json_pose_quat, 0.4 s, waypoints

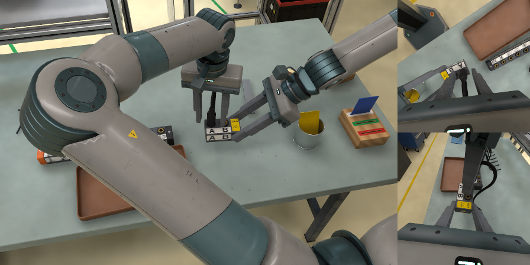R 498 203 122, 11 70 -71, 99 -16 -1, 50. L 516 265 157, 0 -1 -100, 43 90 -1, 50. Camera -13 423 811, 60 -14 -79, -24 -97 -1
{"right": {"position": [0.498, 0.203, 0.122], "rotation": [0.250, -0.704, -0.598, -0.290], "gripper": 0.050}, "left": {"position": [0.516, 0.265, 0.157], "rotation": [0.001, -0.219, -0.976, 0.004], "gripper": 0.050}}

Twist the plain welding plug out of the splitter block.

{"right": {"position": [0.498, 0.203, 0.123], "rotation": [0.246, -0.704, -0.600, -0.289], "gripper": 0.040}, "left": {"rotation": [0.001, -0.219, -0.976, -0.001], "gripper": 0.000}}
